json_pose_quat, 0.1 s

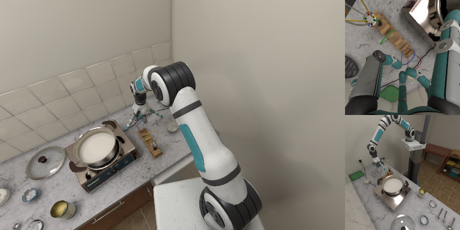R 617 253 225, -6 7 -100, 96 29 -3, 14, tips 0 -15 132, 111 -36 131, 9 12 133, -9 12 133, -113 -37 129. Base. Camera 18 175 1001, 61 -11 -79, -18 -98 0
{"arm": {"position": [0.617, 0.253, 0.225], "rotation": [0.045, -0.596, -0.802, -0.012], "gripper": 0.014, "thumb": [0.000, -0.015, 0.132], "index": [0.111, -0.036, 0.131], "middle": [0.009, 0.012, 0.133], "ring": [-0.009, 0.012, 0.133], "little": [-0.113, -0.037, 0.129]}, "base": [0.000, 0.000, 0.000]}

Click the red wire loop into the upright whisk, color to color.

{"arm": {"position": [0.659, 0.269, 0.204], "rotation": [0.055, -0.567, -0.822, -0.019], "thumb": [0.000, -0.016, 0.132], "index": [0.114, -0.036, 0.128], "little": [-0.112, -0.037, 0.129]}}
